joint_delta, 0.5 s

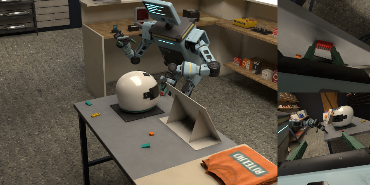R joints 37 29 37 133 -62 87 -30, 366 -271 258, 31 95 -7, 95 -31 -3, 110. L joints 87 60 -68 122 -138 73 -119, 535 271 18, 54 -3 -84, 4 100 -1, 45. Torso joints 313. Base. Camera 2393 1824 1139, -65 -63 -42, -70 72 0

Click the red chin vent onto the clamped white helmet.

L458557603528537458780486 B500500500
